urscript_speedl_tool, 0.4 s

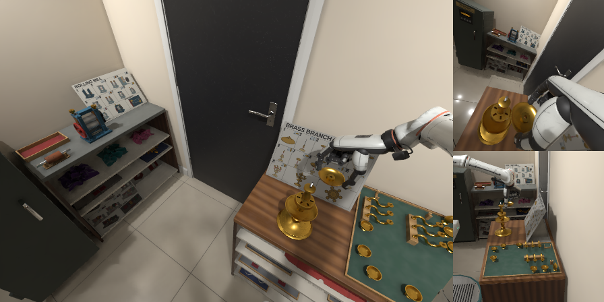R 372 524 463, -15 99 -9, -61 -2 79, 54, tips 21 14 176, 21 115 178, 9 65 89, -14 61 79, -31 60 72. Base. Camera 1591, 0 67 75, 100 0 0

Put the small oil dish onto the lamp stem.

speedl(in_tool([0.058, 0.062, -0.031, 0.00, 0.01, -0.02]), a=5)
rq_move(182)
set_thumb([0.000, 0.000, 0.000])
set_index([0.000, 0.000, 0.000])
set_middle([0.000, 0.000, 0.000])
set_ring([0.000, 0.000, 0.000])
set_little([0.000, 0.000, 0.000])
set_base([0.000, 0.000, 0.000])
